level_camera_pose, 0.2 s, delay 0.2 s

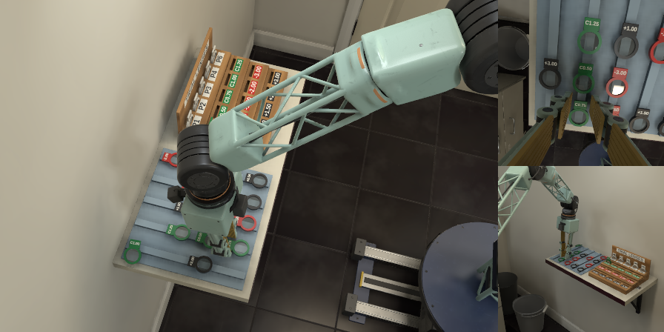R 16 1118 437, 14 99 -3, 25 0 97, 34. Base. Camera 1146, 5 87 49, 100 -6 0
R504780359514599497525500597034 B500500500

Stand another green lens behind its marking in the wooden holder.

R504782359514599497525500597034
